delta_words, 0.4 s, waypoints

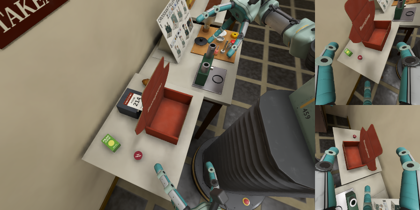R 184 321 448, -70 61 -37, -50 -5 86, 142, tips 0 -82 147, 71 41 147, -71 41 147. L 56 438 27, -25 58 77, 92 -11 38, 142, tips 0 82 147, 71 -41 147, -71 -41 147. Base. Camera 1503, -1 86 50, 100 2 0

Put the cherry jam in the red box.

R right 1 away 2 tipaway 0 L right 1 up 1 away 1 tipaway 0 B522531441
